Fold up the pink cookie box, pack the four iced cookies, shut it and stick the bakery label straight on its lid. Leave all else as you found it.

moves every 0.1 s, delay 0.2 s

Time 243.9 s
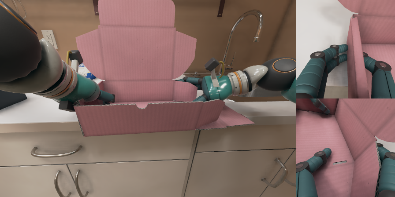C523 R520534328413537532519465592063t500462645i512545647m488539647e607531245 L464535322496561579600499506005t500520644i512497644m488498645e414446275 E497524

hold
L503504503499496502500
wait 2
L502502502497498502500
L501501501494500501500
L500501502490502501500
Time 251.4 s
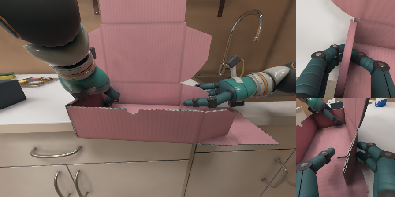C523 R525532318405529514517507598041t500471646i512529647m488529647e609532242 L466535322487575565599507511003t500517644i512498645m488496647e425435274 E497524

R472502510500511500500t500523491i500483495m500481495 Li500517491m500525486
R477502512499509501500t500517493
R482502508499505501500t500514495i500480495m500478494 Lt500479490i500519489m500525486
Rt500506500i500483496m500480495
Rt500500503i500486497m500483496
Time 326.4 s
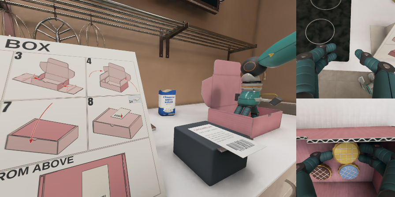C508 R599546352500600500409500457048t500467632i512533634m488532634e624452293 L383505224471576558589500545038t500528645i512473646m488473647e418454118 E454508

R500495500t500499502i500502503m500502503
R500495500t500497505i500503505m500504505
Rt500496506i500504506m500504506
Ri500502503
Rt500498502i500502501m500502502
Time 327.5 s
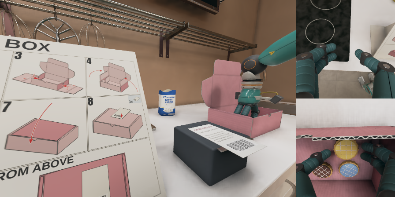C508 R599542353500600500410500457061t500461639i512539641m488539641e625452290 L383505224471576558589500545038t500528645i512473646m488473647e418454118 E454508

R485452494e503496490
R471461490e500497497
R459477487e497498504
R451492485e494499512
R447498483e492500517
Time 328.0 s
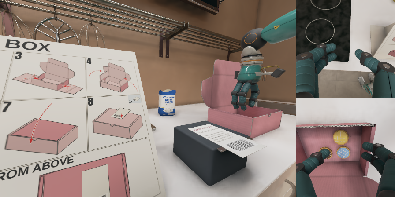C508 R591520350500600500410500457066t500458642i512541642m488541643e626450286 L383505224471576558589500545038t500528645i512473646m488473647e418454118 E454508

R446499483e491501520
R446500486500501501500e486502527
R445500490e481503532
R444501497
R444503503
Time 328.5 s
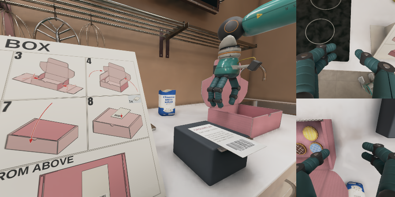C508 R562519342500600500409500458066t500458642i512541642m488541643e620451299 L383505224471576558589500545038t500528645i512473646m488473647e418454118 E454508

R445502508
R445503510
R444503511
R445503512
R446503514
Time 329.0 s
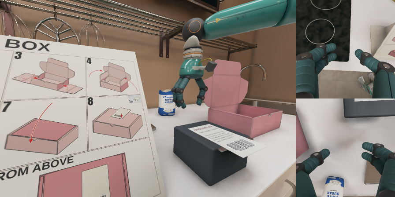C508 R533520344501600500409501458066t500458642i512541642m488541643e599455321 L383505224471576558589500545038t500528645i512473646m488473647e418454118 E454508

R447503516500500501500e452506523
R448503520
R450503523
R450504524
R450504525
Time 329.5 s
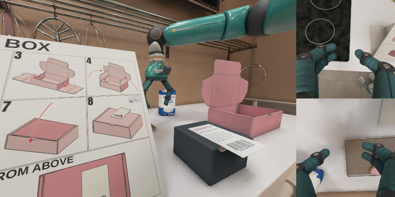C508 R504521353501600499409500458066t500458642i512541642m488541643e572460333 L383505224471576558589500545038t500528645i512473646m488473647e418454118 E454508

R450504525
R451504525
R454504524500500500500
R458505522
R464515518
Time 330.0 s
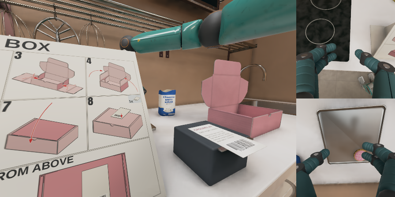C508 R480523366501600500409500458066t500458642i512541642m488541643e547464335 L383505224471576558589500545038t500528645i512473646m488473647e418454118 E454508

R472530514
R483529510
R494515505
R499502502
hold
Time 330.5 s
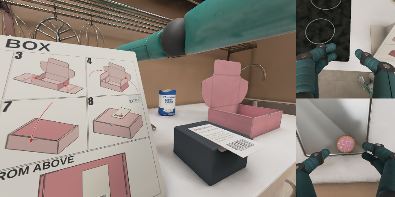C508 R462532374501600499409500458066t500458642i512541642m488541643e520474327 L383505224471576558589500545038t500528645i512473646m488473647e418454118 E454508

hold
hold
hold
hold
R500500501
hold
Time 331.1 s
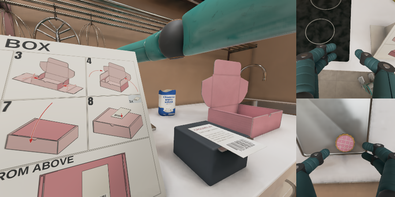C508 R462533375500600500409500458066t500458642i512541642m488541643e520474327 L383505224471576558589500545038t500528645i512473646m488473647e418454118 E454508

hold
R500502500
R501515500499500501500
R502528500499500502500
R502526500
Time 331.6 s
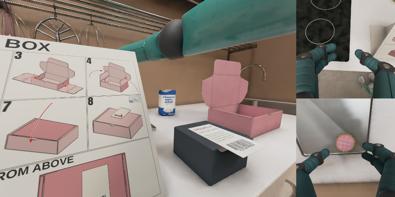C508 R462535375500600500409500458066t500458642i512541642m488541643e520475327 L383505224471576558589500545038t500528645i512473646m488473647e418454118 E454508

R501515500
R500509500
R500510499t500502497i500497497m500497497
R500508500t500503499i500498500m500498500
R500509500t500507498i500496500m500496500
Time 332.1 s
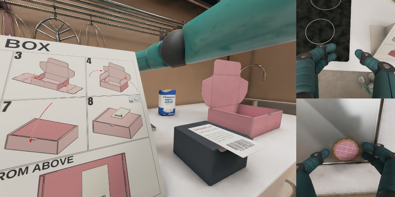C508 R463543375499600500409499458065t500458641i512540642m488540642e521479328 L383505224471576558589500545038t500528645i512473646m488473647e418454118 E454508

R500509499t500509499i500495500m500495500
R500511499
R501512500
R501514500m500496500
Rt500503500i500497500
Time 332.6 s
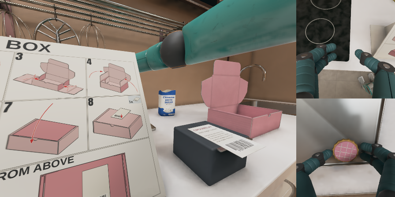C508 R463544375498600500409498458055t500465638i512536641m488537641e521480328 L383506224471576558589500545038t500528645i512473646m488473647e417454118 E454508

hold
R501511500t500503499i500497499m500497499
R501507500
R501500500
R501489501
R501472501t500502499i500498499m500497499
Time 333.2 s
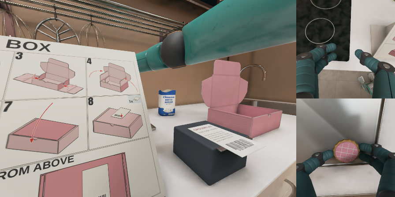C508 R463544375498600499409498458050t500467636i512534639m488535639e521480328 L383505224471576558589500545038t500528645i512473646m488473647e417454118 E454508

R500460500m500498499
R500472499
R500491499t500502499i500498499
Rm500498499
Rt500502499i500498499
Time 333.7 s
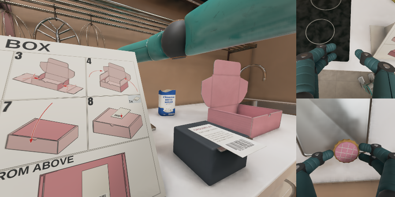C508 R463532375498600499409498458049t500468636i512533638m488534639e522473328 L383505224471576558589500545038t500528645i512473646m488473647e418454118 E454508

hold
Rt500503499i500498499m500498499
hold
R500502499t500503499i500498499
Rm500498499
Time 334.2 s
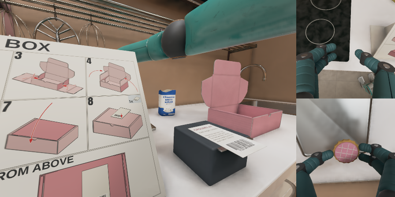C508 R463532375498600499409498458049t500467635i512533638m488533638e522473328 L383505224471576558589500545038t500528645i512473646m488473647e418454118 E454508

Rt500503498
hold
Ri500498499m500498499
R505492498
R514476493
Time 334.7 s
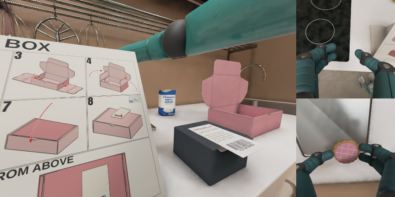C508 R463532375498600499409498458049t500468634i512533637m488534637e522473328 L383505224471576558589500545038t500528645i512473646m488473647e418454118 E454508

R526470488i500497499m500497499
R536481482i500497498
R544493478500500499500
R547497476t500503499
R548497475m500498498e558487500
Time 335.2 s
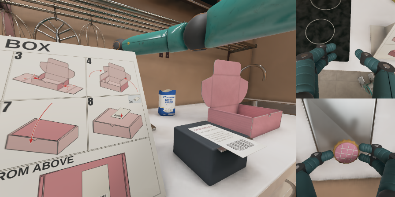C508 R478523367499600500409499458049t500468634i512533636m488533637e545465335 L383505224471576558589500545038t500528645i512473646m488473647e418454118 E454508

R549497475
R549496475500500499500t500503498
R549498475m500497499
R550497477
R551497480i500497499
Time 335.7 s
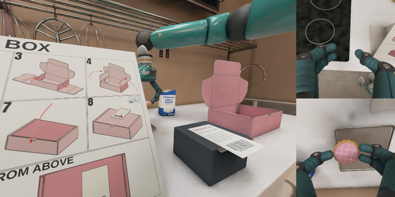C508 R504521353500600501409500458048t500468633i512533636m488533635e575460332 L383505224471576558589500545038t500528645i512473646m488473647e418454118 E454508

R552497483t500503499
R553498486
R554498488500499499500m500497499
R554497489i500497499
R553497490
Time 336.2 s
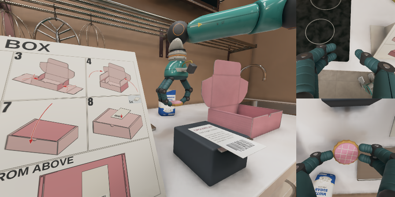C508 R532520344500600500409500458048t500468632i512533636m488533635e602455319 L383505224471576558589500545038t500528645i512473646m488473647e418454118 E454508

R554498491
R555498494e533496459
R555499501499500499500i500497499
R553499509t500504499
R553500515
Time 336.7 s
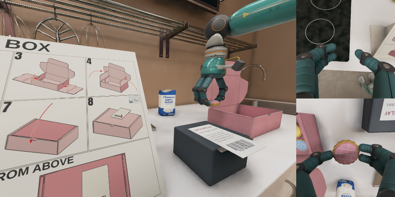C508 R561519341499600500410499457048t500468632i512533635m488533635e620451297 L383505224471576558589500545038t500528645i512473646m488473647e418454118 E454508

R552501518
R552501519e508501485
R551500519e506503489
R551500519e504502493
R551502519e502501497
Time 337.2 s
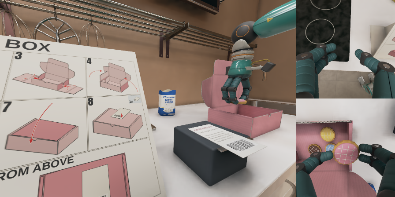C508 R589519350499600500410499457048t500468632i512533635m488533635e626450287 L383505224471576558589500545038t500528645i512473646m488473647e418454118 E454508

R551505519e501502501
R544514516500500499500e499503505
R531531512e497505509
R517545507e496506512
R506552503e495506514
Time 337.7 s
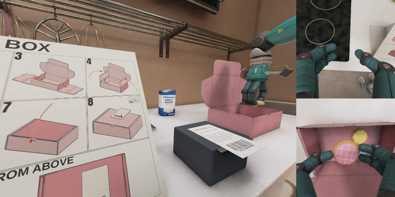C508 R612524359499600500410499457048t500468632i512533635m488533635e626451287 L383505224471576558589500545038t500528645i512473646m488473647e418454118 E454508

R501545501e496505513
R500529499
R500513500
R500507499
R499504500t500502499i500498499m500498499
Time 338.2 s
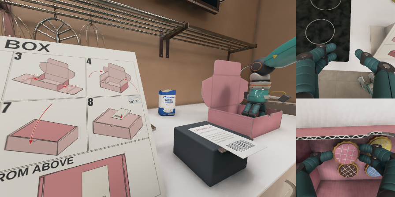C508 R615546360500600500409500458048t500468632i512533635m488533635e624454294 L383505224471576558589500545038t500528645i512473646m488473647e418454118 E454508

R499501500t500501500i500499500m500499500
R500498500t500499501i500501502m500501502
R500496500t500497504i500503504m500503504
R500496500t500497506i500503506m500503506
Rt500497505i500503504m500503504
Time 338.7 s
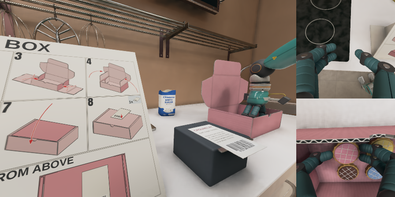C508 R615546360500600500409500458052t500466634i512535637m488535637e624454294 L383505224471576558589500545038t500528645i512473646m488473647e418454118 E454508

R500499500t500498503
Ri500501500m500501500
hold
R500497500t500498500i500501499
R500488500t500497501i500501500m500501500
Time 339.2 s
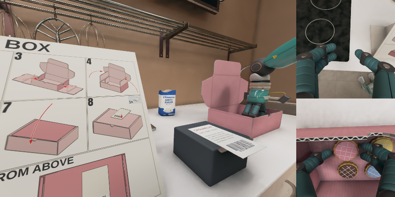C508 R615545360500600500409500458058t500463639i512538641m488538641e624454294 L383505224471576558589500545038t500528645i512473646m488473647e418454118 E454508

R500475500t500497500i500502500
R500461500m500501500
R500451499i500501500e505497487
R501448500e504498489
R500456500
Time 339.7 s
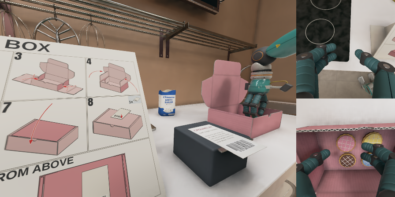C508 R614529360500600500410500457062t500460639i512539641m488539641e626452289 L383505224471576558589500545038t500528645i512473646m488473647e418454118 E454508

R500476500
hold
hold
hold
Rt500499501i500501501m500501501
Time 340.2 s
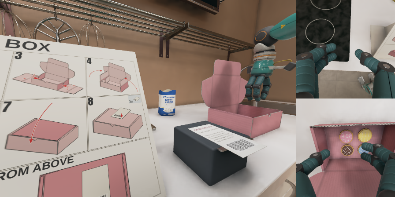C508 R615517360500600500410500457063t500459639i512539641m488539641e626451287 L383505224471576558589500545038t500528645i512473646m488473647e418454118 E454508

Rt500492505i500508504m500508504
Rt500480507i500520506m500520506
Rt500475506i500528505m500528505
Rt500476502i500525502m500525502
Rm500515500
Rt500491498m500506499
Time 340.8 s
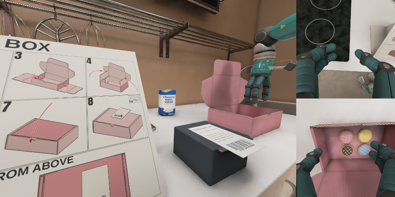C508 R615517360500600500410500457118t500433647i512568647m488568647e626451287 L383505224471576558589500545038t500528645i512473646m488473647e418454118 E454508

Rt500496499
Rt500499500
R501498500500495500500t500507500i500494500m500494500 Lt500499500m500501500
R503492500500482500500t500513500i500488500m500488500 Lt500494499i500505500m500506499
R505488500499470500500m500488500 Lt500499500i500501500m500502500
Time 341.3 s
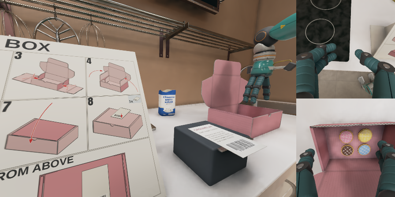C508 R615517360500600500411500455126t500427646i512572647m488572647e626451287 L383505224471576558589500545038t500528645i512473646m488473647e418454118 E454508

R507487500499465500500t500509499i500490499m500489499e502504499 Lt500493498i500506499m500507498
R507487500500465500500t500507500i500490500m500489500e502505499 Lt500501500i500500501m500499500
R507487500500465500500t500506500i500489500m500488500e502503499 Lt500502501i500500501
R506487500500465499500t500506500i500488500m500488500e501502500
R506486501500465499500t500506500i500489500m500488500e501502501 Li500499500
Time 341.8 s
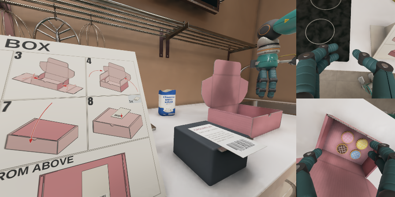C508 R618510360500600500453500412094t500442646i512554647m488553647e627452286 L383505224471576558589500545031t500525645i512476647m488477646e418454118 E454508

R506487500499465500500t500507500i500489500m500488500
R506487500499465500500t500508500i500488500m500488500
R507488500499464500500t500509500i500488500m500488500
R507487500499464500500t500509500i500488500m500488500e500503502
R506487501500465500500t500509500i500488500m500495500e500503502
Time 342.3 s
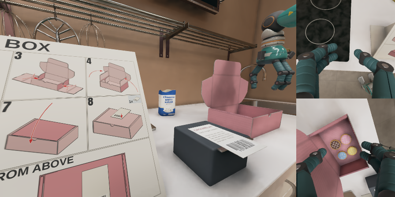C508 R622503360500600500516500401066t500453646i512537647m488535647e627452286 L383505224471576558589500545034t500526646i512475647m488476646e418454118 E454508

R506487501500465500500t500510500i500495500m500495500e500502502
R506489500500470499500t500512500i500495500m500496500
R503494500500484500500t500512500
Rt500506499i500493499m500494499
Ri500499500m500499500
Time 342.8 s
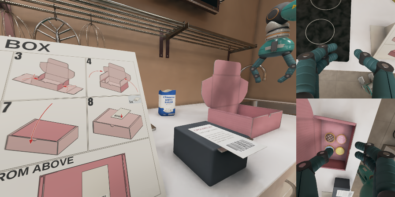C508 R624498360500600500564500423040t500469646i512526647m488526647e627453287 L383505224471576558589500545034t500526646i512475647m488476646e418454118 E454508

Rt500503500
Ri500502500
Rt500502500 B499498499
B498495498
B496493497
B495490497
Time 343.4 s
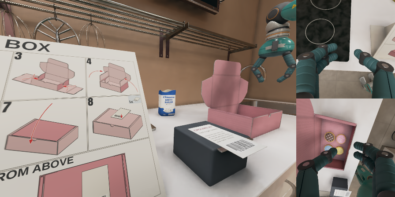C508 R624498360500600500564500423034t500474645i512525647m488525647e628453287 L383505224471576558589500545034t500526646i512475647m488476646e418454118 E454508

B494488496
B493485494
B492483493
B490480492
B489478491
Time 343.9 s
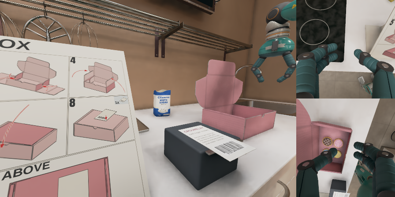C508 R624498360500600500564500423034t500474645i512525647m488525647e628453287 L383505224471576558589500545034t500526646i512475647m488476646e419454119 E454508

B488476491
B487474490
B486472489
B485470488
B485468488
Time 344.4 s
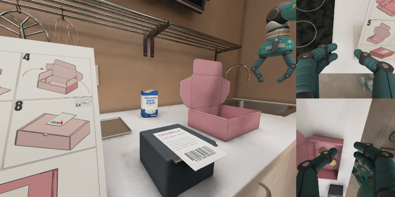C508 R624498360500600500564500423034t500474645i512525647m488525647e629453287 L383505224471576558589500545034t500526646i512475647m488476646e419454119 E454508

B484466487
B483465487
B482464486
B482463486
B481462485
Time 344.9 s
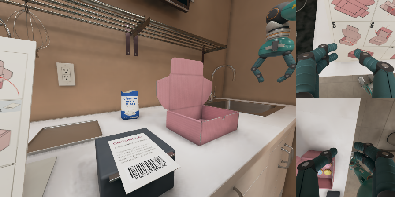C508 R624498360500600500564500423034t500474645i512525647m488525647e630453287 L383505224471576558589500545034t500526646i512475647m488476646e419454119 E454508

B481461485
B480461485
B480460485
B480460484
B480460484
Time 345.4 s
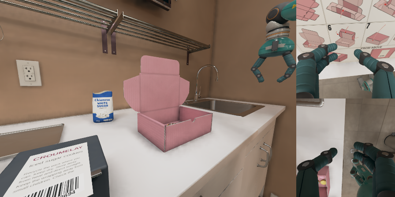C508 R624498360500600500564500423034t500474645i512525647m488525647e630453287 L383505224471576558589500545034t500526646i512475647m488476646e419454119 E454508

B480460484
B481460485
B481460485
B480461485
B481462485
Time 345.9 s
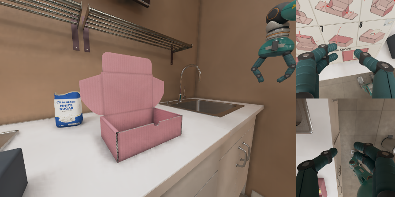C508 R624498360500600500564500423034t500474645i512525647m488525647e630453287 L383505224471576558589500545034t500526646i512475647m488476646e419454119 E454508

B482463485
B482464486
B482465487
B483466487
B484468487
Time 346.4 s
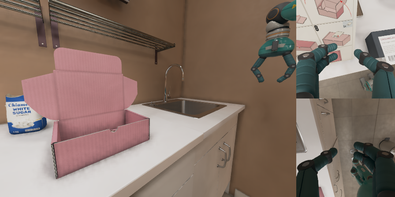C508 R624498360500600500564500423034t500474645i512525647m488525647e629453287 L383505224471576558589500545034t500526646i512475647m488476646e419454119 E454508

B485470488
B486471489
B488473490
B488475491
B489478491
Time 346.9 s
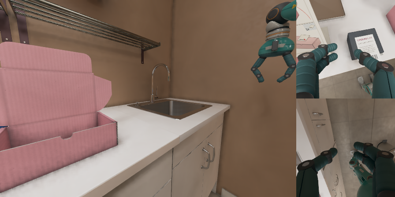C508 R624498360500600500564500423034t500474645i512525647m488525647e629453287 L383505224471576558589500545034t500526646i512475647m488476646e419454119 E454508

B490480492
B492482493
B493484494
B494487495
B495490496
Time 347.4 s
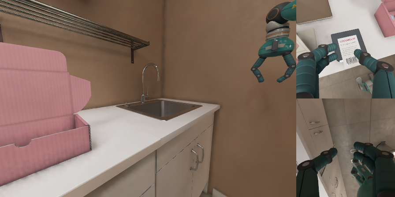C508 R624498360500600500564500423034t500474645i512525647m488525647e628453287 L383505224471576558589500545034t500526646i512475647m488476646e418454119 E454508

B496493497
B497495498
hold
hold
hold
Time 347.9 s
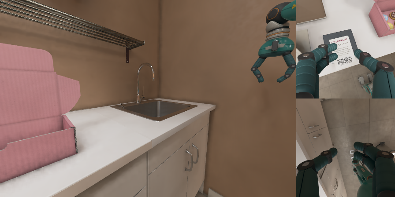C508 R624498360500600500564500423034t500474645i512525647m488525647e627453287 L383505224471576558589500545034t500526646i512475647m488476646e418454118 E454508

hold
hold
hold
E504499
E522497
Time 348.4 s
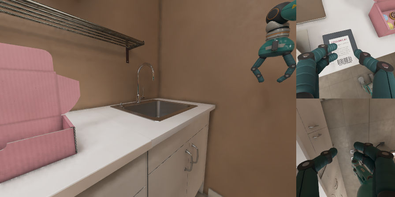C508 R624498360500600500564500423034t500474645i512525647m488525647e627453287 L383505224471576558589500545034t500526646i512475647m488476646e418454118 E454508

E552494
E586490
E615486
E633484
E637484
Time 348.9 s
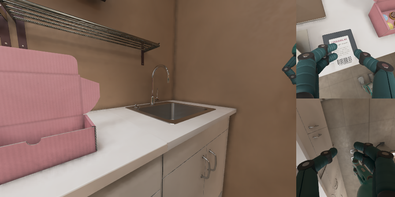C506 R652499328500600500545500411034t500474645i512525647m488525647e638454256 L386506252485576563597500523034t500526646i512475647m488476646e395454140 E468506

E625486
E599489
E564493
hold
hold
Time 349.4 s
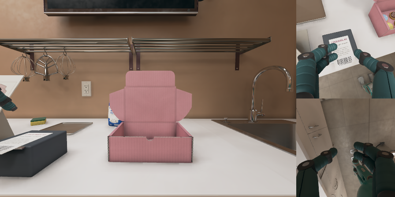C502 R683500223500600500485500401034t500474645i512525647m488525647e630456173 L422508314524576560593500462034t500526646i512475647m488476646e365456218 E503502

hold
hold
hold
hold
R486498517503499502500 L510494507492493492500
R471496533505497505500 L520488514483486485500
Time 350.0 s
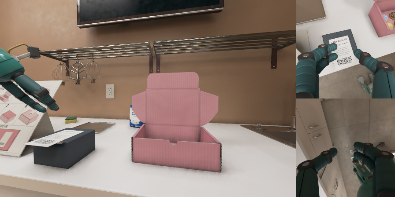C501 R682500203500600500474500403034t500474645i512525647m488525647e623456159 L433508323531576557588500452034t500526646i512475647m488476646e365456234 E509502

R465495541506496506500 L525485519479484482500
R465495541507497506500 L525485519479483481500
R466495540507497507500e505504506 L524485518480483481500
R466495539507497507500e507505508 L524485517480483481500
R466495540507497507500e506503509 L524485517480484481500
